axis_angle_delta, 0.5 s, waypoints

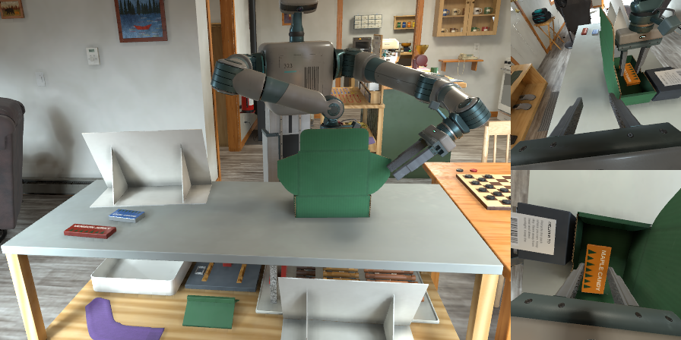R 569 -28 902, 0 0 -100, 97 -22 0, 55. L 759 104 997, -18 -75 -64, -97 24 0, 64. Base. Camera 1819 -483 1401, -94 15 -32, 17 98 -4

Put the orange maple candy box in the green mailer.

right position: 0.1 0.2 -6.3; rotation: 0.09 -0.20 -0.98 0.9; gripper: 6.6
left position: 0.0 0.0 0.0
base: 0.0 0.0 0.0
